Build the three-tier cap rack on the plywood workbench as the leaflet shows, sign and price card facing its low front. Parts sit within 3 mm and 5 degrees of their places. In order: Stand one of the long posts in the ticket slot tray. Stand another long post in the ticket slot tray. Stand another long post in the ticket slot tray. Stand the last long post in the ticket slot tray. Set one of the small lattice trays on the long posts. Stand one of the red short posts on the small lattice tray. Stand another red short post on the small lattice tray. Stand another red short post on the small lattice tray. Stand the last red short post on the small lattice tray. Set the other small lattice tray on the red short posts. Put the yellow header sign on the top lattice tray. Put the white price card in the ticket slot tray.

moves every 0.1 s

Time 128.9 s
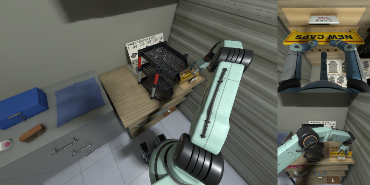C555 R625648409487597522401487499035t500474647i523513647m478513646e588559325

R499526502t500505498i494497498m505497498
R500519500t500503500i497499500m502498500
R500509500t500505499i494497498m505497499
Rt500499501i501500501m499501501
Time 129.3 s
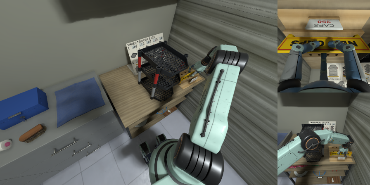C555 R625655409487597522401487498026t500479646i518511646m481511646e588563327

Rm499501501
Rt500504501i498498501m503499501
Rt500505500i496498500
Rt500506500i495497500m504497500
Rt500506500i495498500m505497500
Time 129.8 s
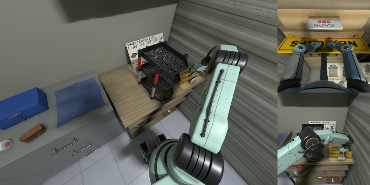C555 R625655409487597522401487498020t500482647i516509647m484510647e588563327

Rt500506500i495498500m504497500
Rt500506500i495497500m505497500
Rt500506500i495497500m501499500
Rt500507499i495497499
